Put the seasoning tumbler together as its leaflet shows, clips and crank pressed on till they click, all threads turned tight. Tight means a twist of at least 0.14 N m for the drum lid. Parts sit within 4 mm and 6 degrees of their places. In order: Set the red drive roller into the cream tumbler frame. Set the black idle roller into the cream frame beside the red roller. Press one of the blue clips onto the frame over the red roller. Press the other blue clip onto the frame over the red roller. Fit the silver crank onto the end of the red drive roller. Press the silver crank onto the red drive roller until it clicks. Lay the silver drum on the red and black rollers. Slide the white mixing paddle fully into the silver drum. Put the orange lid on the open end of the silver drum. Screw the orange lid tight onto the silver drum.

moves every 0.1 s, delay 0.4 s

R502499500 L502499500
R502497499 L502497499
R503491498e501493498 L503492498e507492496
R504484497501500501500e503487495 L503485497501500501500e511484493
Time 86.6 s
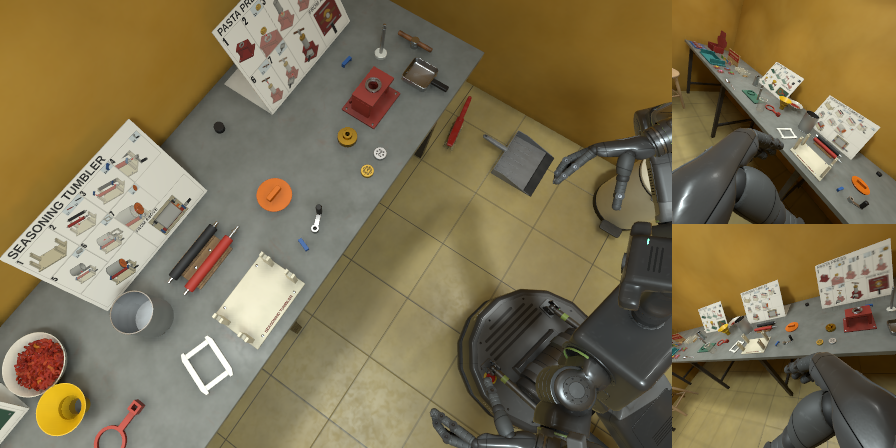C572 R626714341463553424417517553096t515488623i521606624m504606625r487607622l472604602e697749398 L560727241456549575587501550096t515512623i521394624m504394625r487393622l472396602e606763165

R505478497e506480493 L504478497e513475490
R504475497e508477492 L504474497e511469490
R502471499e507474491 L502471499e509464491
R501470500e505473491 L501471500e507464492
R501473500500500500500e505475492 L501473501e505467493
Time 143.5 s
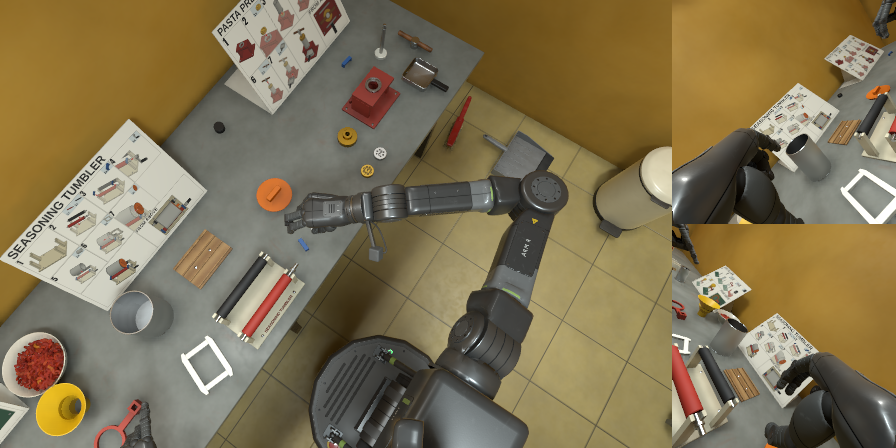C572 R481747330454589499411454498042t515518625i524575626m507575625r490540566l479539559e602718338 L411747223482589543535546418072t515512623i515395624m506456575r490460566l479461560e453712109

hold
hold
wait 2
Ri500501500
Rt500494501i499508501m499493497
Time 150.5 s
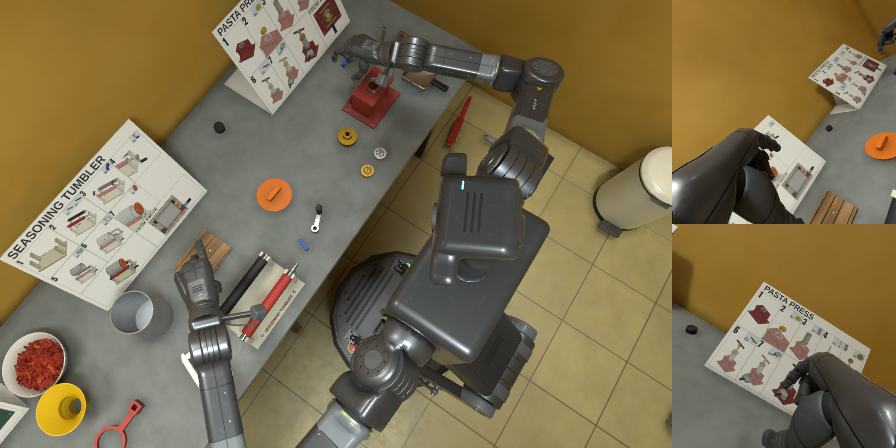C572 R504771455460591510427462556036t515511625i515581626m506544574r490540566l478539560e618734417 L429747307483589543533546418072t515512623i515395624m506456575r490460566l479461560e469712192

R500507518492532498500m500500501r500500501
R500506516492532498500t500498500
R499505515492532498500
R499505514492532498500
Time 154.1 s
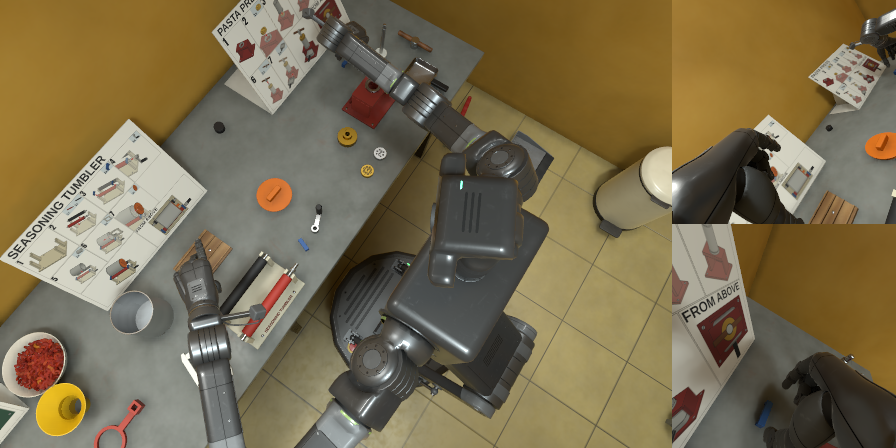C572 R505791483491599507562500579033t515513625i515580625m506543574r490540566l478539559e555751410 L429747307483589543533546418072t515512623i515395624m506456575r490460566l479461560e469712192

R501510500
R501506500
hold
hold
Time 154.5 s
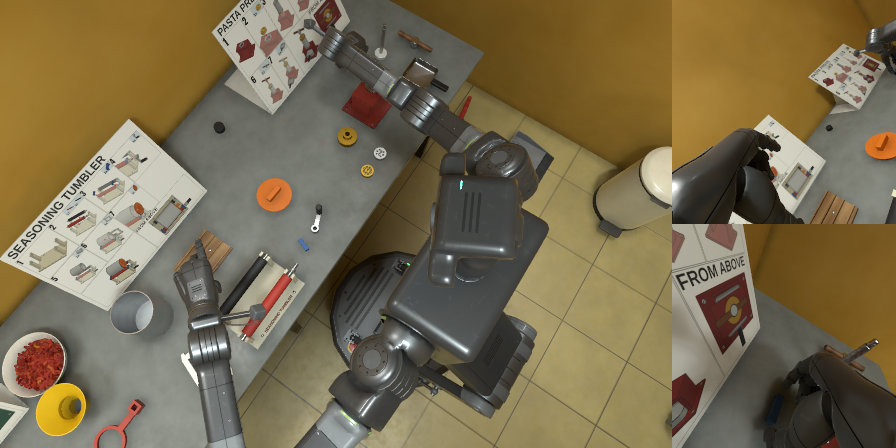C572 R505801484491599507562500578033t515513625i515580625m506543574r490540566l478539559e554753409 L429747307483589543533546418072t515512623i515395624m506456575r490460566l479461560e469712192

hold
hold
hold
hold
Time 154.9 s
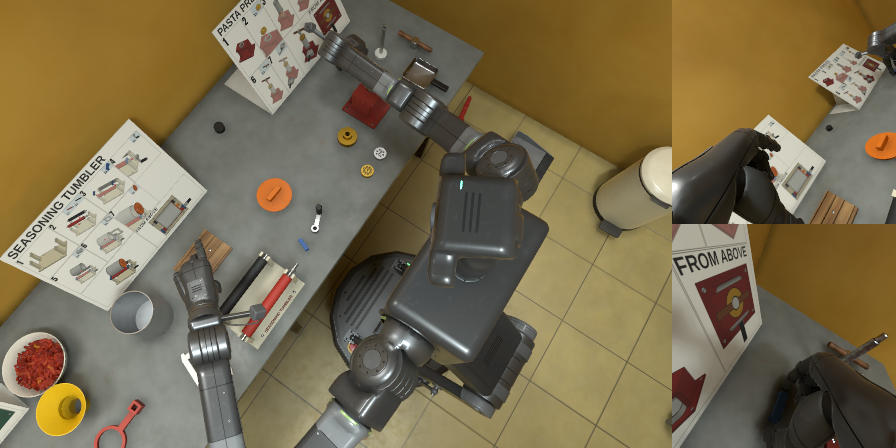C572 R505804484491599507562500578033t515513625i515580625m506543574r490540566l478539559e554753408 L429747307483589543533546418072t515512623i515395624m506456575r490460566l479461560e469712192

hold
R500499499
hold
hold
R501499500
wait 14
R501499500500501500500
hold
R501499500500501501500
hold
R501499500
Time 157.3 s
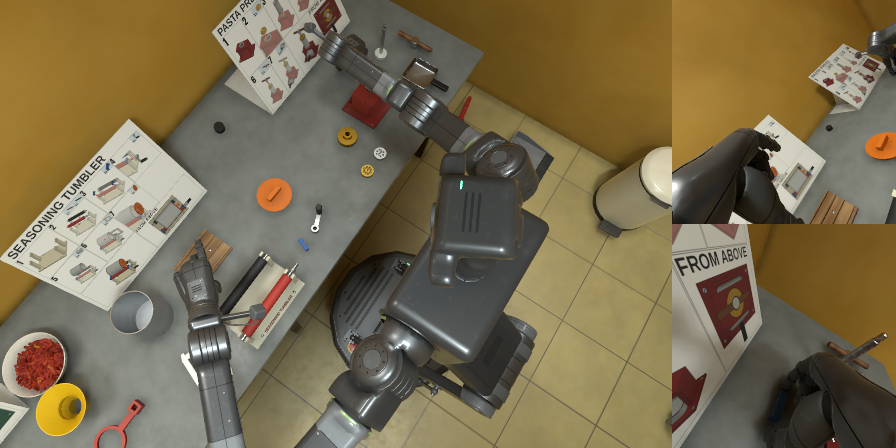C572 R505804484491599507562500578033t515513625i515580625m506543574r490540566l478539559e554753408 L429747307483589543533546418072t515512623i515395624m506456575r490460566l479461560e469712192

hold
hold
hold
hold
hold
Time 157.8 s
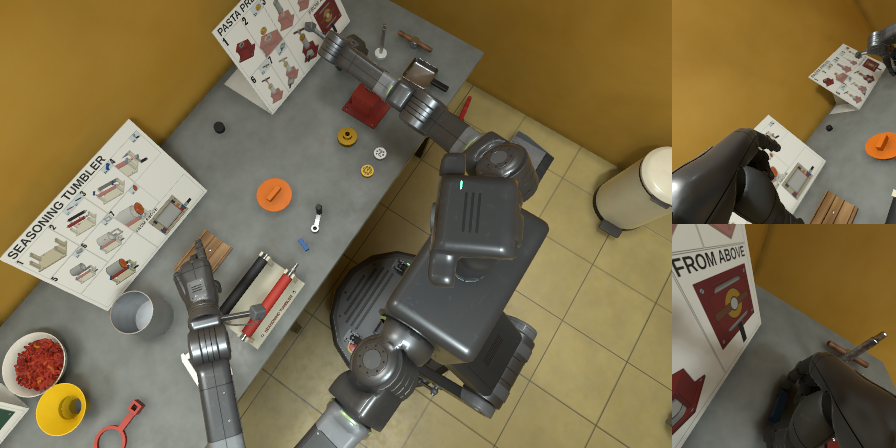C572 R505804484491599507563500577033t515513625i515580625m506543574r490540566l478539559e554753408 L429747307483589543533546418072t515512623i515395624m506456575r490460566l479461560e469712192

hold
hold
hold
hold
hold
hold
hold
hold
hold
hold
hold
hold
hold
hold
hold
hold
hold
hold
hold
hold
hold
hold
hold
hold
hold
hold
hold
hold
R501499500500501500500
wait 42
Rt500506500i500494500 L507499503499499500500t500495502i500511502
Rt500512500i500489500 L516499508498499499500t500489502i500517502
Rt500512500i500488500 L530499516496498498500t500489501i500515501
Rt500508499i500493499m500500499r500500499l501500500 L540499522494497497500t500488500i500511500
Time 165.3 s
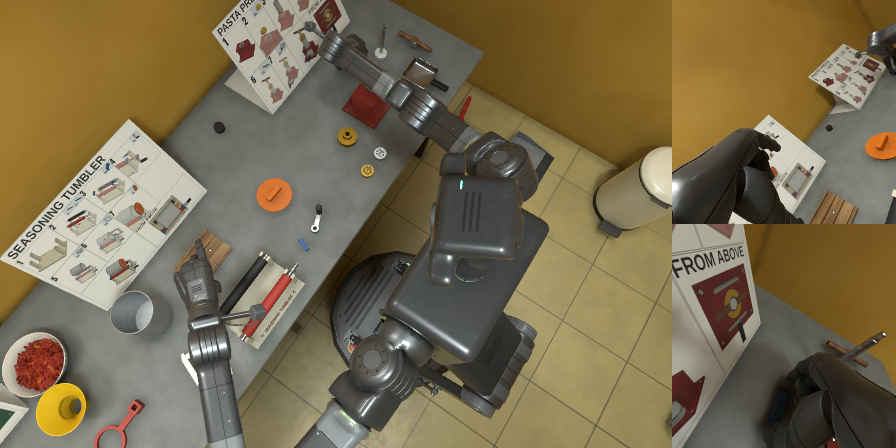C572 R505804484491599507564500577033t515513625i515580625m506543574r490540566l478539559e553753408 L429747307483589543533546418072t515512623i515395624m506456575r490460566l479461560e469712192

Rt501517496i502483496m500500497r500500497l501500498 L551499528492495496500t500491500i500509500
Rt503528491i504473491m500500497 L557500531491494495500t500489500i500504500
Rt503529490i504471490m500500497r500500497l501500497 L557506531490494495500t500494500i500499500
Rt503531489i504468488m500500497r500500497 L545509525491495495500t500494500i501508500m500500499r500500499l500499499
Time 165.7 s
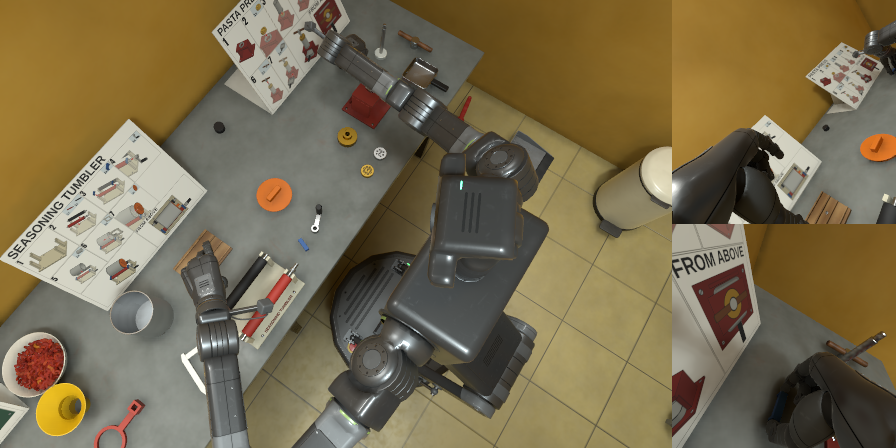C572 R505804484491599507564500577021t515522625i515572626m506543574r490540566l478539559e553753408 L434747310484590540535543417054t515502625i515410626m506456575r490460566l479461560e467713194

Rm500500497r500500497l501500498 L524507513t500501500i500502500
Rm500500497r500500497l500500498 L507502503t500497500i500501500
Rm500500497r500500497l500500498 Lt500488499i500510499m500500499r500500499l501500499
Lt500500499i500499500m500500501r500500501l501500500
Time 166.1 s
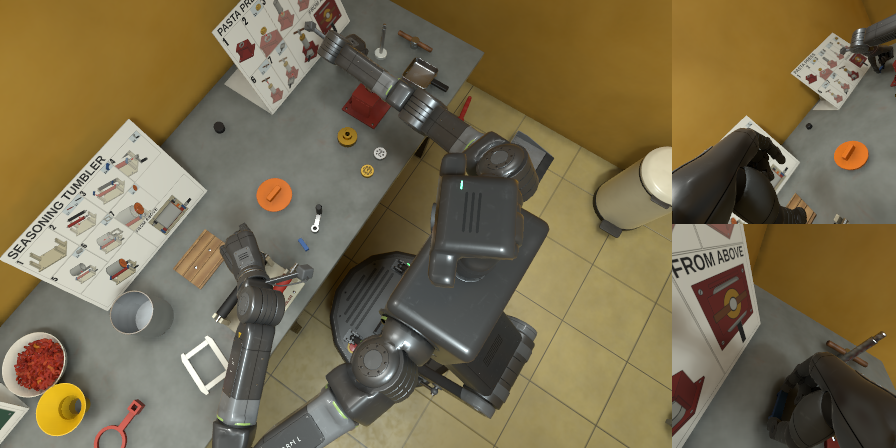C572 R505804484491599507564500577018t515524624i515571625m506544571r490540563l479539557e553753408 L454748321487595529543532416039t515490625i515417626m506456575r490460566l479461560e455724210

Rt502529490i505470489m500500497r500501498l500501498 Lt500501500i500497500m500500501
Lr500500501
L501500500
R500497499t502528491i505471490m500501498r500501499l500501499 L504505501499499500500
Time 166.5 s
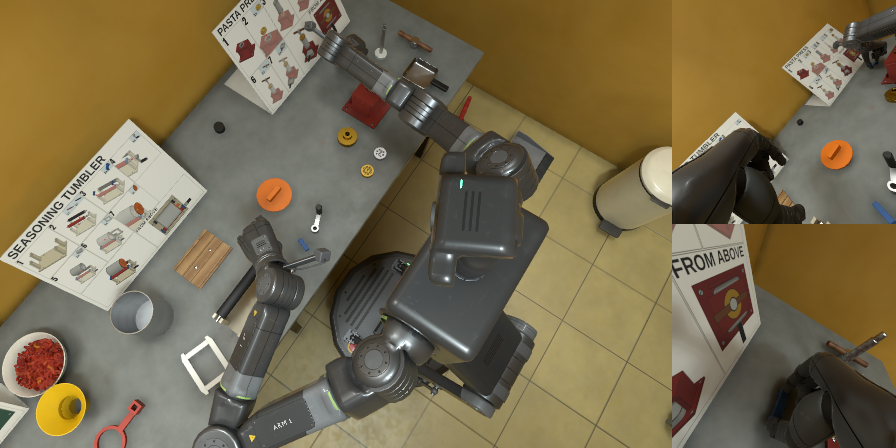C572 R505804484491599507564500577018t515524624i514571625m506544567r490540560l479539554e553753408 L460750325489596525546527416031t515486625i515423626m506456574r490460565l478461559e451728219

R500493499 L507513503497498499500e497506512
R501486499 L513526506494496497500e495514522
R501479500501499500500t501527491r499501499l500501499 L518538509492495496500
R501475498502495500500i505472491e514501506 L524550512490494495500
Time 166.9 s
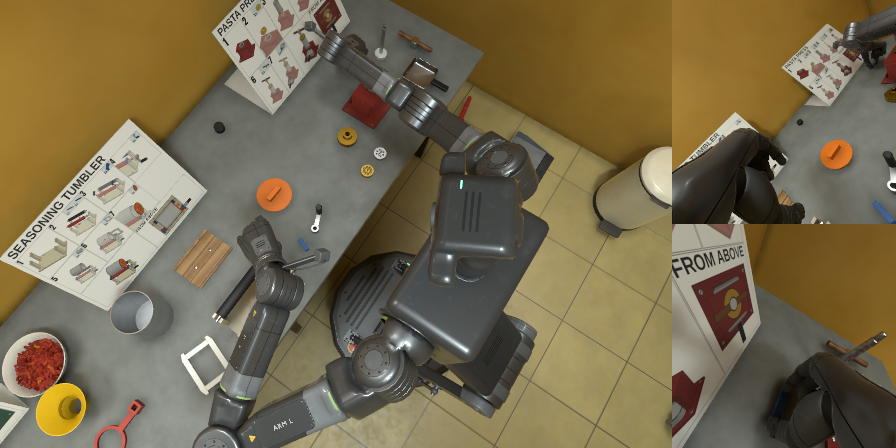C572 R505804484491599507564500577018t515524624i514571625m506544564r490541558l479540552e553753408 L460750325489596525546527415034t515487625i515420626m506456575r490460566l479461559e451728219

R500473495503490500500r499501499 L527556514489493495500
R501475491504484501500i505471490r500501499 L526554513490493495500
R500479489505479501500t503528490i504470489 L523547511491494496500
R501484486507474501500t504530490i503469489 L517534508493496497500
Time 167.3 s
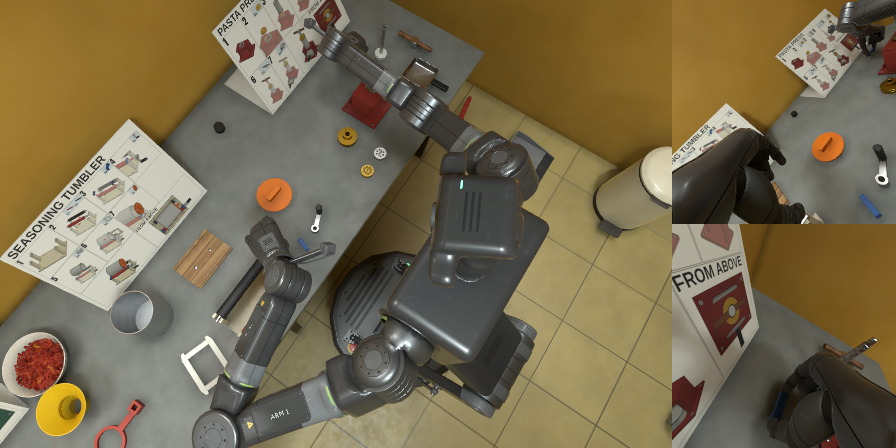C572 R505800484491599508564500577018t515524624i514571625m506545563r490542557l478541551e554753409 L464759327491598518551520416034t515487625i515420626m506456575r490460566l479461559e449733226

R500488484508471502500i502468488 L511522505495497498500e504512517
R500490484508469502500 L505510502
R500490484508469502500i506470489 L502503500
R500489484508470502500t504528490i505471490e546496502
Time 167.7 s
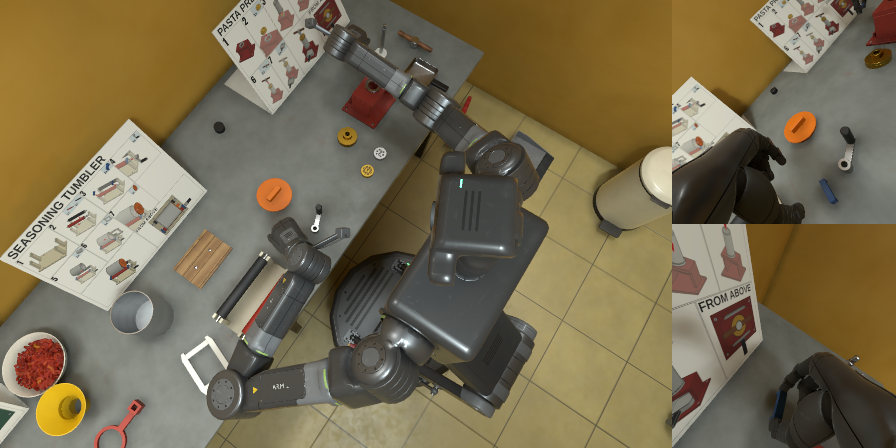C572 R505791482489599510551497586018t513525624i517571626m506545563r490542556l478542551e564756410 L473778332497600506558506419034t515487625i515420626m506456575r490460566l479461559e451747241

R500490484508470502500e546491503 L500499499
R500490485509469502500t506529490i501469489
R499491484508469502500
R499488483508469502500
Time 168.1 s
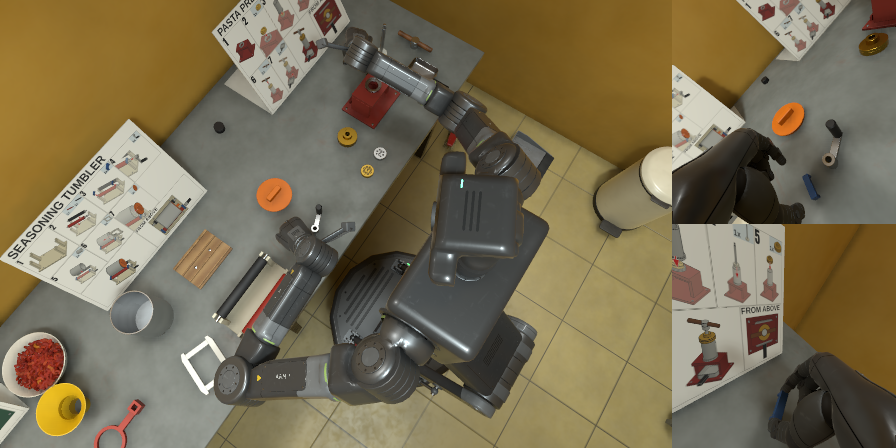C572 R505787476481597515510486599018t514524624i517571625m506545563r490543556l478542551e582760411 L477786334500600500561500421034t515487625i515420626m506456575r490460566l479461559e452751246

R499487480508469502500t506530490i495469488
R499484475508470502500t510530489i493470487
R498481470508470502500
R497476464508469502500t513531489i493469487
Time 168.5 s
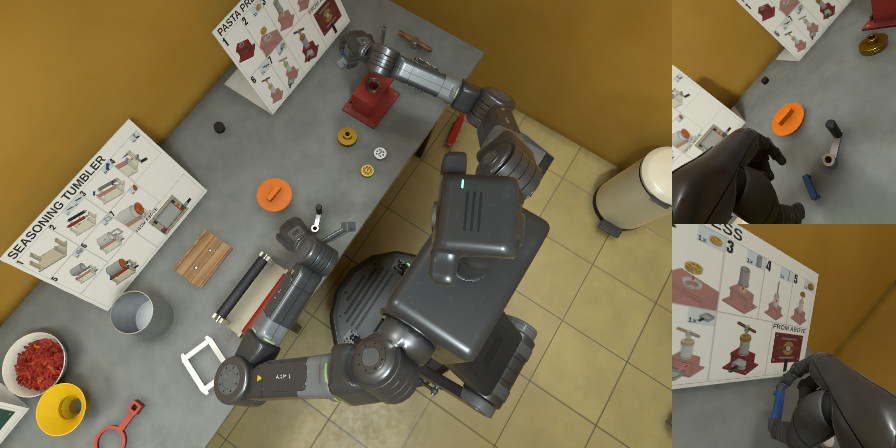C572 R505784471473595517476476594018t514524624i522570626m506545563r490543556l478542551e599756412 L477786334500600500561500421034t515487625i515420626m506456575r490460566l479461559e452751246

R497474460508469502500
R497473457508469502500t513531489
R497473456508470501500t507532489i501471489
R496472456508471501500t501529490i503474491
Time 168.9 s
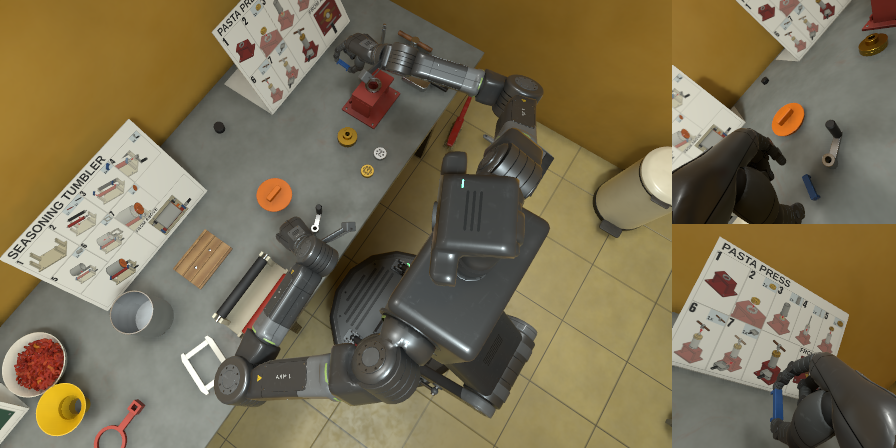C572 R504777461463592514438465570016t511525624i528568626m506545563r490543556l478542551e612745414 L477786334500600500561500421034t515487625i515420626m506456575r490460566l479461559e452751246

R496471456507473502500t496526492i503477493
R495470453506477502500t495523493i503479493
R495468451504482501500t495522494i503479494
R495470452502489500500t495521494i503480494
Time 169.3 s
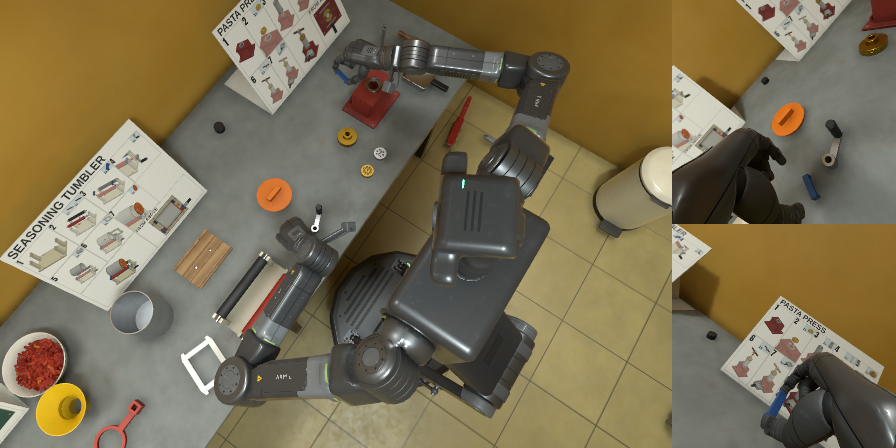C572 R503768445457590507417457535018t525524624i515569625m506545563r490543556l478542551e620728418 L477786334500600500561500421034t515487625i515420626m506456575r490460566l479461559e452751246

R495473457501494500500t497522494i504478494
R496480467t498523493i504477493
R497485477t499526492i504474492
R498492488t499527491i504473491
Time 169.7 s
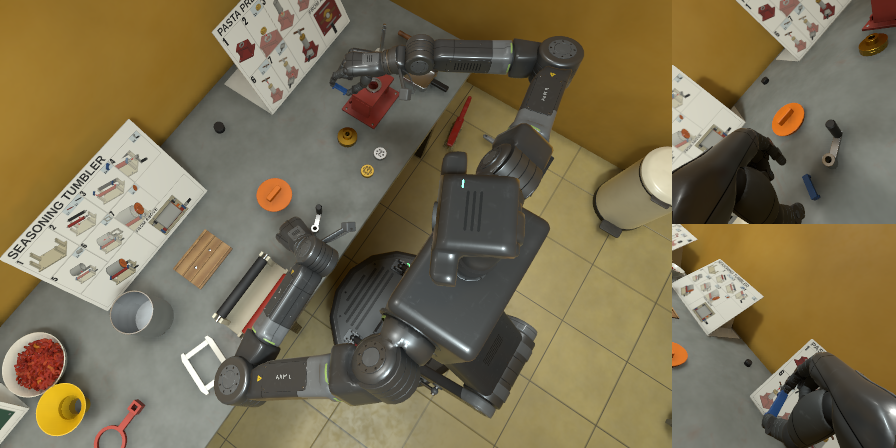C572 R502758430454589502412454507018t523524624i514570625m506545563r490543556l478542551e622719419 L477786334500600500561500421034t515487625i515420626m506456575r490460566l479461559e452751246

Rt499529490i505471490
hold
hold
Ri505472490
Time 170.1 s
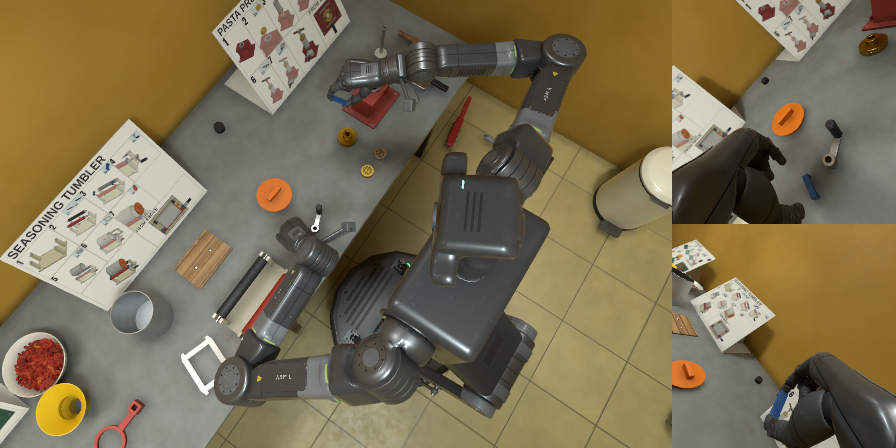C572 R501748414454589500411454499019t519524624i514570625m506545563r490543556l478542551e622718419 L477786334500600500561500421034t515487625i515420626m506456575r490460566l479461559e452751246

Rt499527491
R499500498
R498500498 L499500498
hold
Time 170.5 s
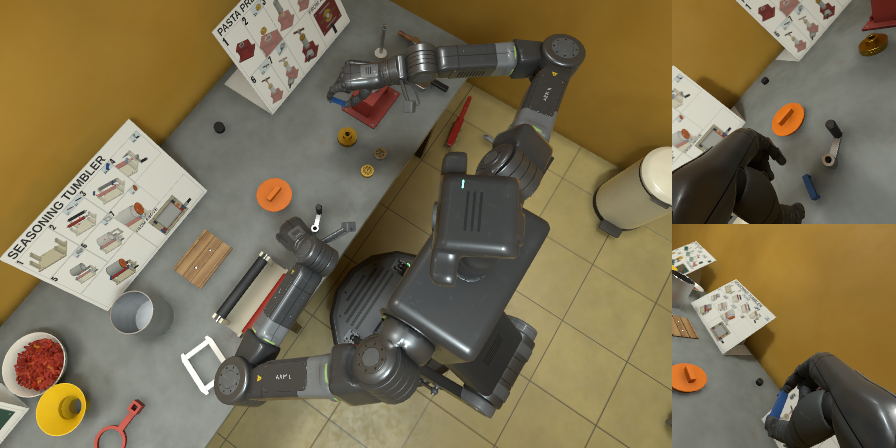C572 R500747413453589500411453499018t518524624i514570625m506545563r490543556l478542551e622718419 L477786334500600500561500421034t515487625i515420626m506456575r490460566l479461559e452751246

hold
Rt501529491i504471490
hold
L500502500
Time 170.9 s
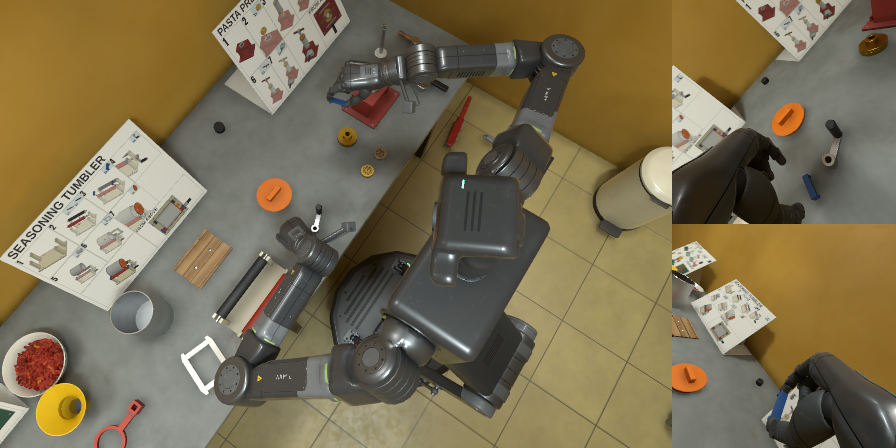C572 R500748413453588500412453499019t516524624i515570625m506545563r490543556l478542551e621719419 L477786334500600500561500421034t515487625i515420626m506456575r490460566l479461559e452751246

Rt502528491i505473491 L500507500
Rt502526492i505474492 L499514501
L499521501
L498527501
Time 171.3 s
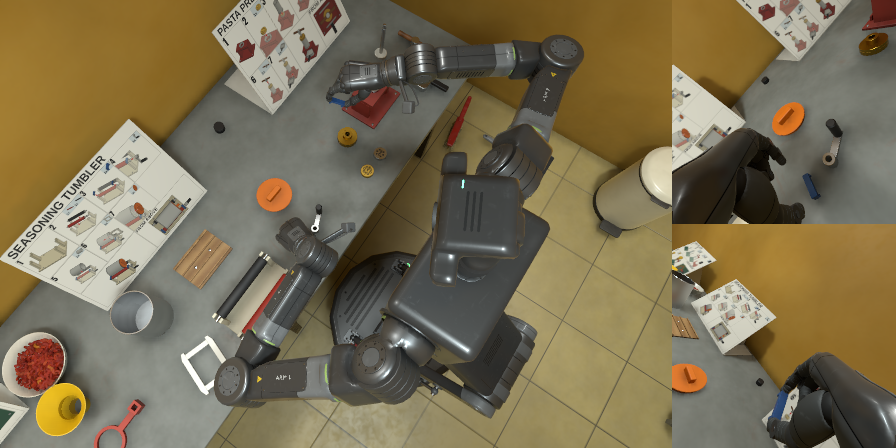C572 R500748413453589499412453499019t515524624i514570625m506545563r490543556l478542551e621719419 L477786333499600500561500421034t515487625i515420626m506456575r490460566l479461559e452751245

Rt503529490i502471489 L499529501
Rt504530490i502470489 L499526501
L499520500
Ri505471489 L499513500
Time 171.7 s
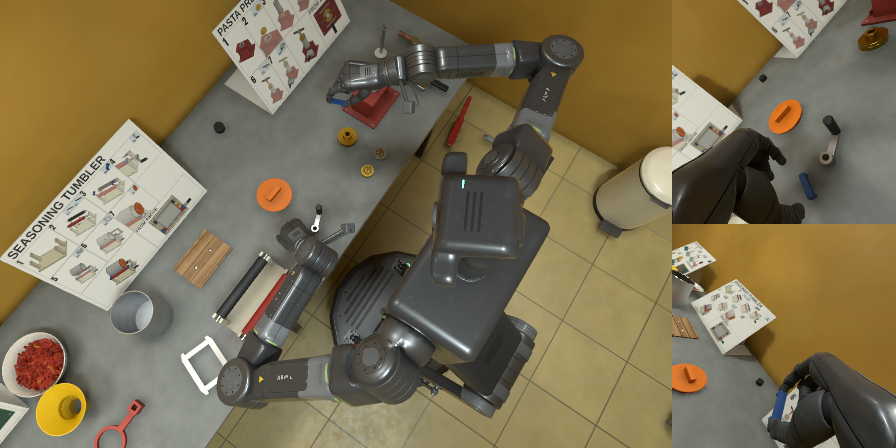C572 R500748413453589500411453499019t514524624i517570626m506545563r490543556l478542551e621719419 L476791334499600500561500421034t515487625i515420626m506456575r490460566l479461559e454752245

Rt504528491i505472490 L499508499
Ri503473490 L500504499
Rt504530490i501471489
Rt505531489i503470488
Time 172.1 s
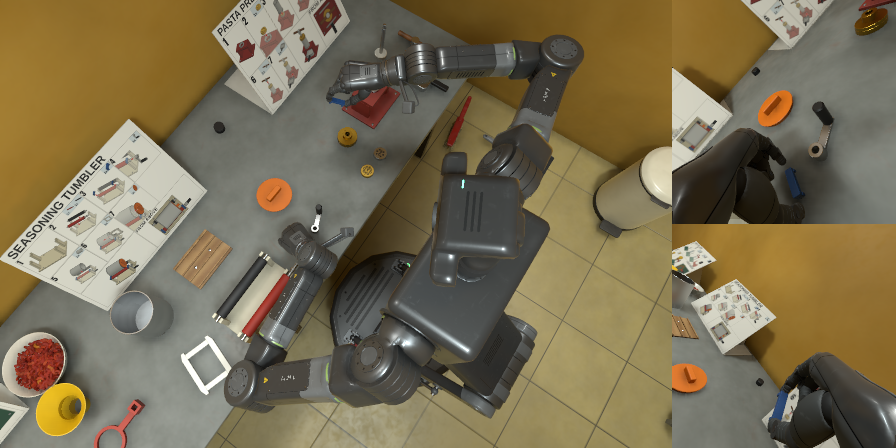C572 R500748413453589500411453499019t514524624i515570625m506545563r490543556l478542551e621719419 L476801335500600500561500421034t515487625i515420626m506456575r490460566l479461559e457756243

Rt503531489i505471489
Rt502530490i504472490
Rt503531489i501470488 L499500500t500496500i500503500
Lt500490500i500508500
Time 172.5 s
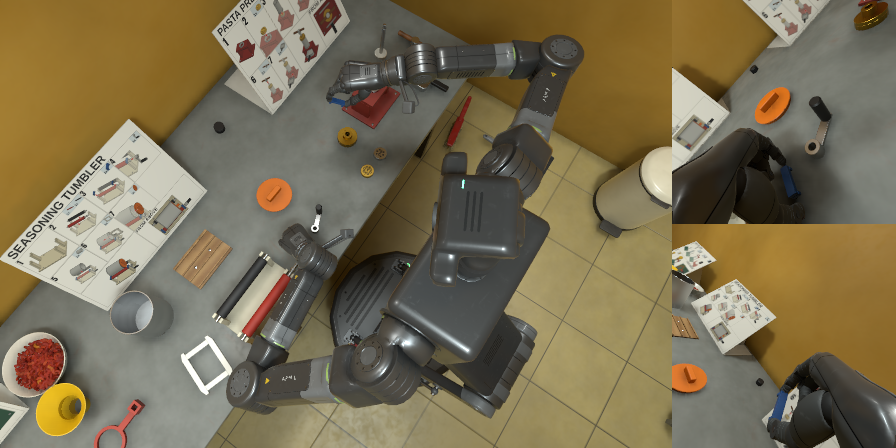C572 R500748413453589500411453499019t515523624i514570625m506545563r490543556l478542551e621719419 L476804335499600500561500421034t515487625i515420626m506456575r490460566l479461559e457757243

Rt503530490i505472490 Lt500488500i500512500
Rt503529491i505473491 L500500499t500497499i500503499
Lt501488497i502513497m500500498r500500498l500500499
Rt503527491i505474491 Lt502477493i503523493m500500497r500500497l500500497
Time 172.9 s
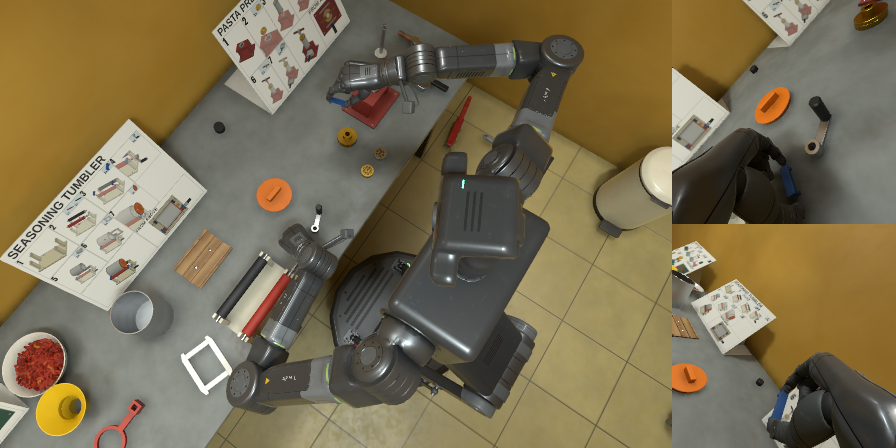C572 R500748413453589500411453499019t515523624i514570625m506545563r490543556l478542551e621719419 L476804335499600500561500421033t515486625i515420626m506456575r490460566l479461559e457757243

Lt503469490i504530490m500500497r500500497
Rt503528491 Lm500500497r500500497l501500497
Rt503530490i502471489 Lm500500497r500500497
Rt504531489i502470488 Lm500500497r500500497l501499498
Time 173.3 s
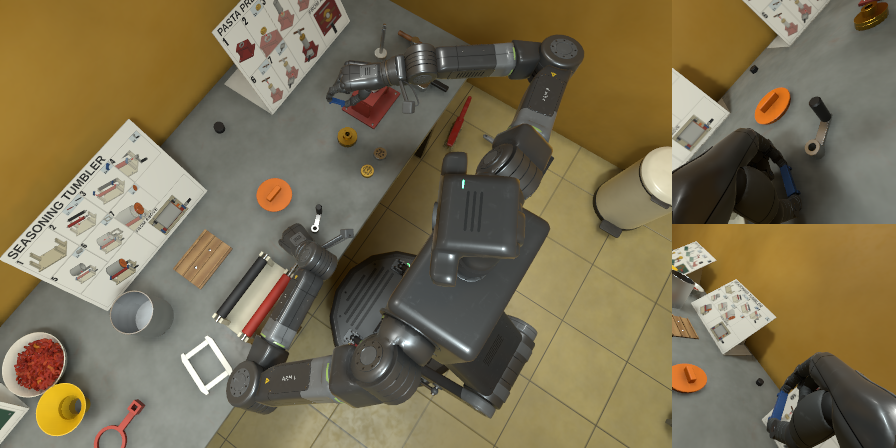C572 R500748413453589500411453499019t515523625i515570625m506545563r490543556l478542551e621719419 L476804335499600500561500421020t515477624i515427625m506456574r490460566l479461559e457757243

Lm500500497r500500497l500500498
hold
Lm500500497r500499497l500500498
Rt507531489i498470488
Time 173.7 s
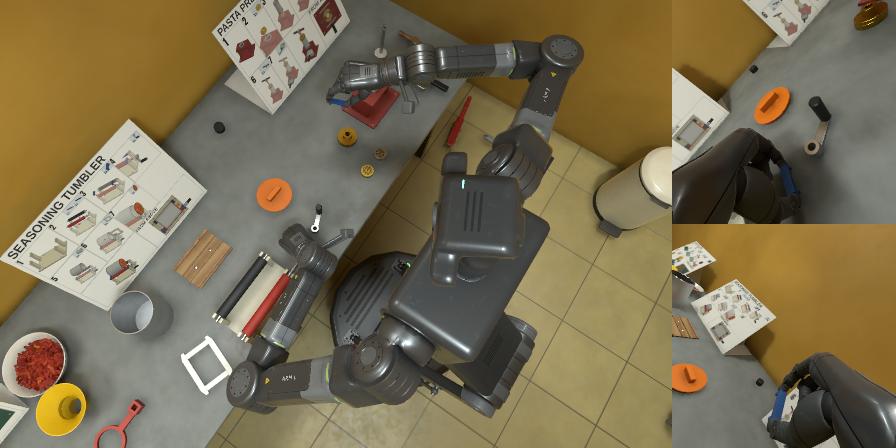C572 R500748413453589500411453499019t515524624i518570625m506545563r490543556l478542551e621719419 L476804335500600500561500421018t515475624i515429625m507456570r490460562l479460556e457757243

L499498499m500500497l500499498e497497501
L499494499e496495502
Ri505472490 L499489499m500499498r500499499l500499499
Rt501530490 L498479501
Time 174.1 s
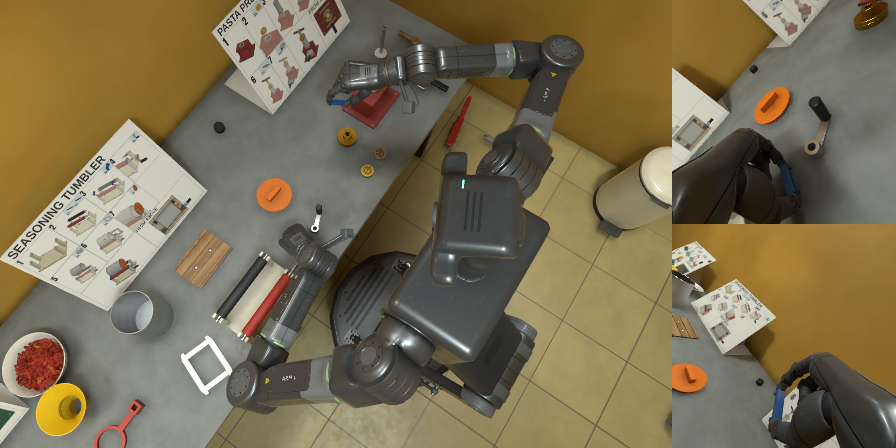C572 R500748413453589500411453499018t513524624i522570626m506545563r490543556l478542551e621719419 L476804335500600500561500421018t516475624i515429625m507456567r490460559l479460553e457757243

R500499499t500529490i504473491 L495470502501501500500
L488459506503502501500r500498499l500499500
L480453508505503503500
Rt500528491i505474491 L470448509507504504500e484471494
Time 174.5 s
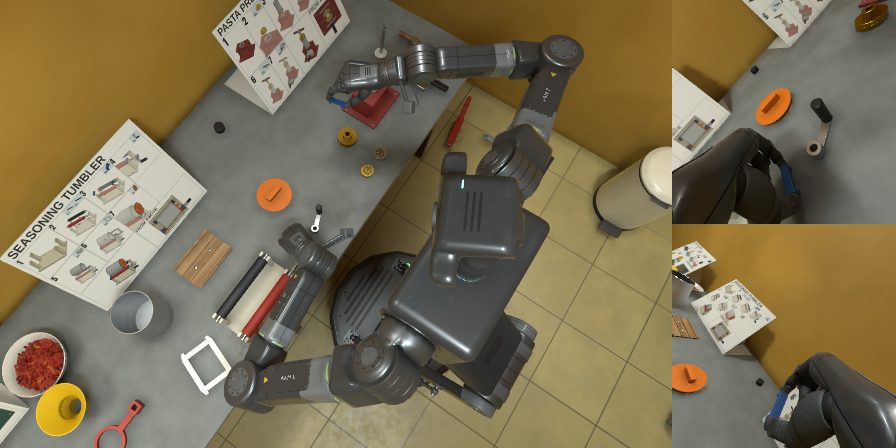C572 R500748413453589499411453499019t519523624i514570625m506545563r490543556l478542551e621719419 L476802335499600500561500421018t516475624i515429625m507456563r490459557l478459551e456756243

L463448507509506505500e485467484
Rt499527492i504474492 L458451496510506505500e489466466
Ri503473491 L457456483511507505500e497467450
Rt501529490i504472490 L456461467512507506500e507464432
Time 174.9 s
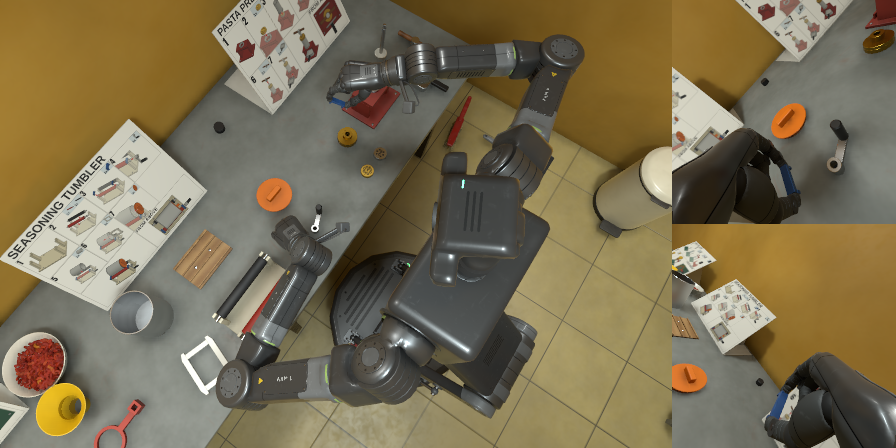C572 R500748413453589500412453499019t519524624i514570625m506545563r490543556l478542551e621719419 L473790336498600502560503420019t516475624i515429625m507455563r490458556l478458551e453750244

Rt501528491i505474491 L457465456512507506500
Rt501526492i504475492 L456466450512507506500
Rt501528491i504473491 L458468450512508506500
Rt502530490i504470489 L461470454511507506500
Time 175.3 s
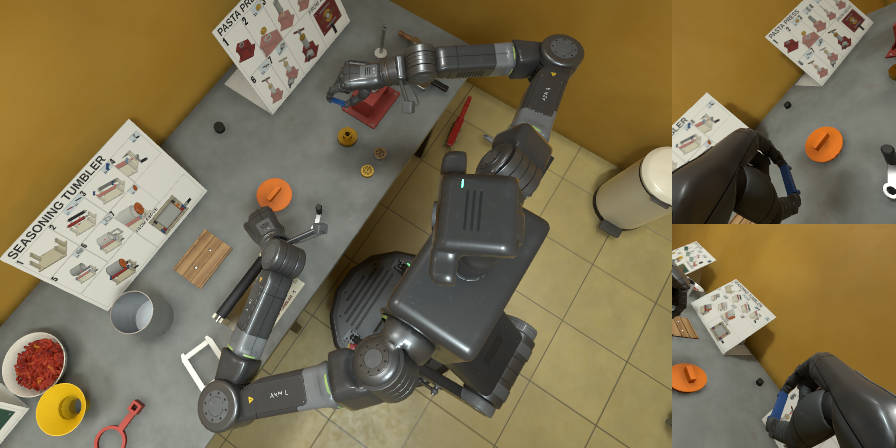C572 R500748413453589499411453499019t516523625i514570625m506545563r490543556l478542551e621719419 L457769336492598516552518416019t516475624i515429625m507455563r490457556l478458551e449738233

L466474461510506505500
Ri504471489 L474480472508504503500
L482487482505502502500
L491494491502501501500
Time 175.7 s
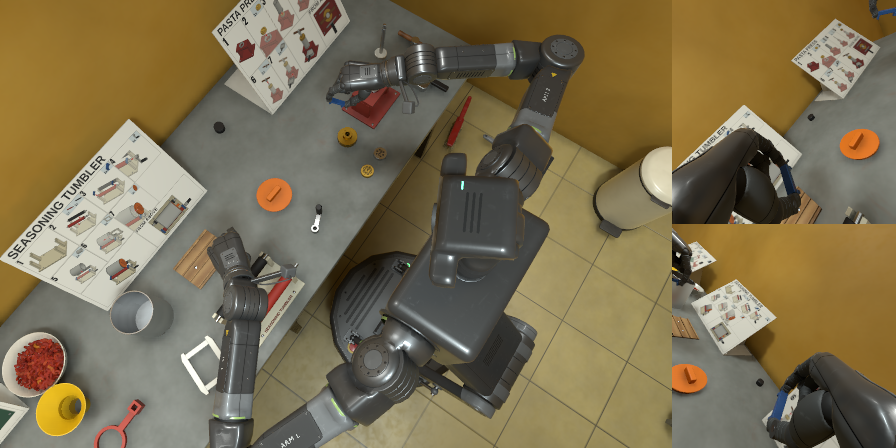C572 R500748412453588499412453499019t516524624i515570625m506545563r490543556l478542551e621719419 L442758321486595529543532416019t516475624i515429625m507455563r490457556l478458551e458722204

Rt502529490i505472490
hold
L500500500500500500500
hold
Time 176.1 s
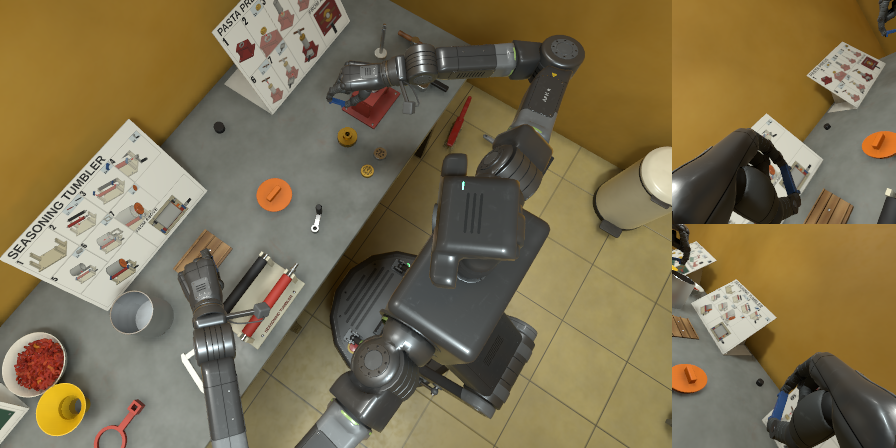C572 R500747412453588500412453499019t515524624i514570625m506545563r490543556l478542551e621719419 L431748308483589542534545417019t516475624i515429625m507455563r490457556l478458551e469711192

Rt502530490i504470489
B497503500
B490510500
Ri505472490 B479520499
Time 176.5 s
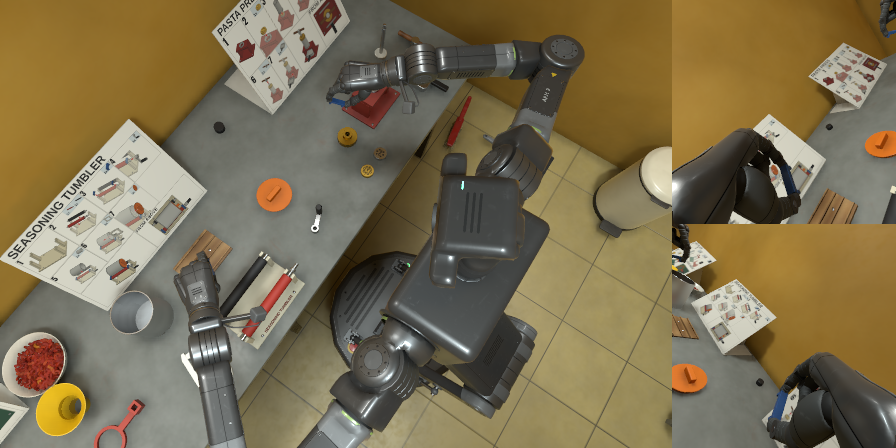C572 R500748412453589500411453499019t515524624i515570625m506545563r490543556l478542551e621719419 L429747306482589543533546418019t516475624i515429625m507455563r490457556l478458551e469711191

Rt502528491i505473491 B468530499
B460537499
B456541500
B455542500
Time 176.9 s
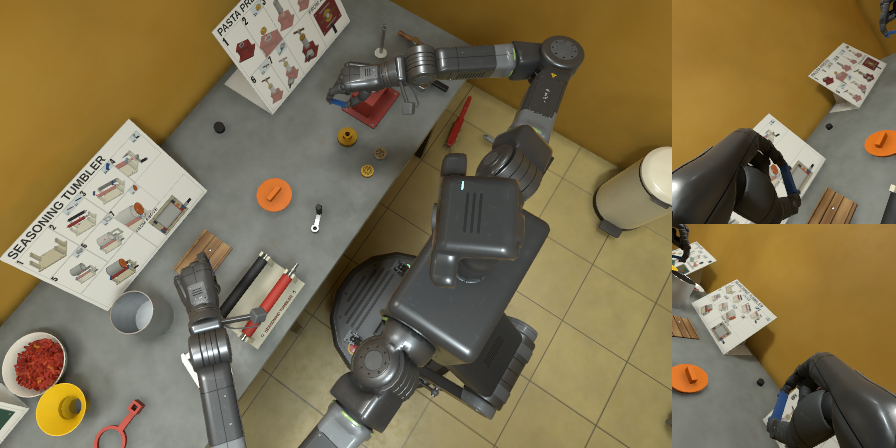C572 R500748411454589499411454499019t515524624i514570625m506545563r490543556l478542551e622719417 L429748305482589542533546418019t516475624i515429625m507455563r490457556l478458551e470711189

Rt502529490i503472490 B458540499
B465534499
B474525499
L499500505 B484515500
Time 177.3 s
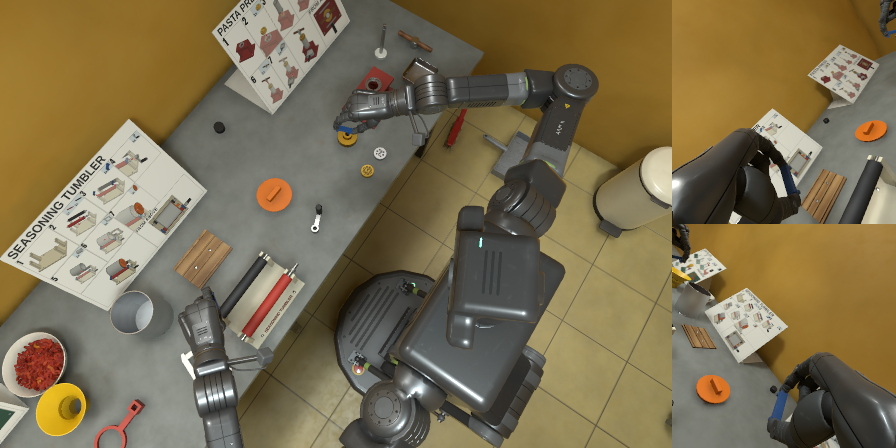C572 R505747390453588500412453499019t515524624i516570625m506545563r490543556l478542551e627718397 L434747283482589543533546418019t516475624i515429625m507455563r490457556l478458551e475710169

Rt503528491i505473491 B495508500
B502512500
B505525500
B507541499
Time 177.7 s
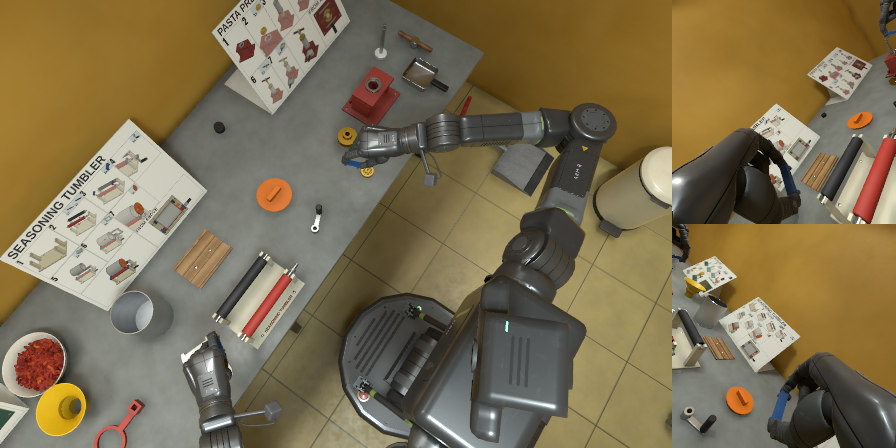C572 R510747368453588500412453499019t514524624i514570625m506545563r490543556l478542551e631719376 L439747262482588543533547418019t516475624i515429625m507455563r490457556l478458551e478711149

Rt503531490i503470489 B508551499
B508553499
B507549500
Rt504530490i505471490 B506538499
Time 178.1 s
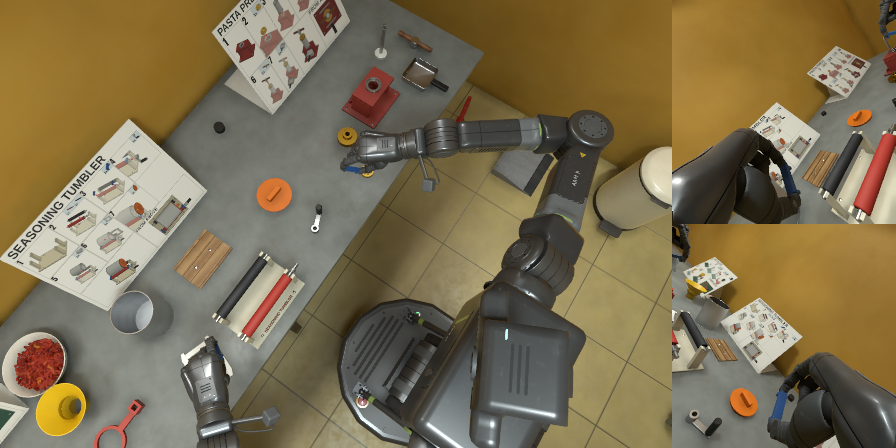C572 R509748367453588499412453500019t514524624i516570625m506545563r490543556l478542551e628719371 L438747261482589542533546417019t516475624i515429625m507455563r490457556l478458551e475711144

Rt504529491i505473491 B504523499
hold
Rt504530490i502471489
Rt504531489i502470488
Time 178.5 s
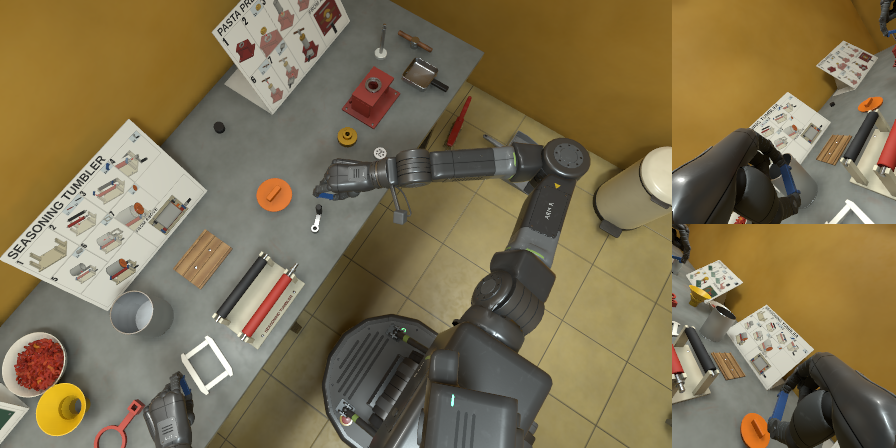C572 R494747349454589500411454499019t514524624i514570625m506545563r490543556l478542551e614719355 L422748243483589543533546418019t516475624i515429625m507455563r490457556l478458551e461711128

hold
Ri505471490
Rt503530490i505472490
hold
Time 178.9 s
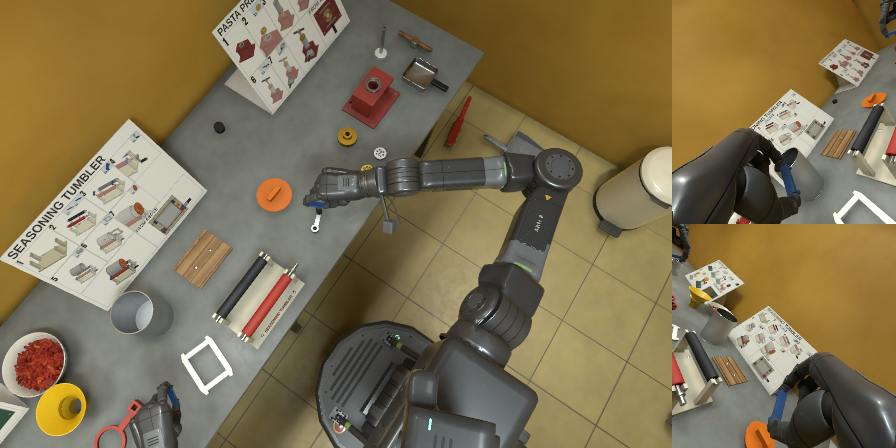C572 R489748345454589500411454500019t515524624i517570625m506545563r490543556l478542551e611718350 L417747239483589543533546417019t516475624i515429625m507455563r490457556l478458551e456711124

Rt502528491i505473491
hold
hold
Rt502530490i503471490
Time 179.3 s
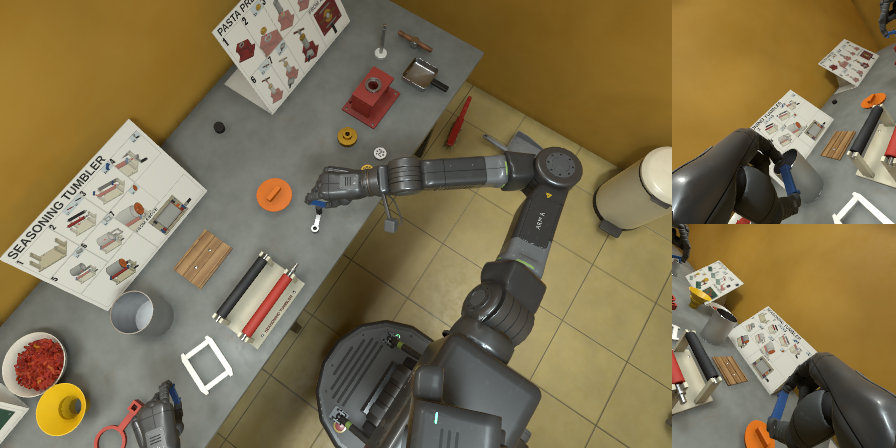C572 R489748345453588500412453500019t516524624i514570625m506545563r490543556l478542551e610719351 L417747239483589543533546417019t516475624i515429625m507455563r490457556l478458551e457711124

Rt503531489i503470489 L501501502500499500500
L505504506499497499500
Rt503530490i505471490 L511510512497494498500
Rt503529490i504472490 L518516520495490497500
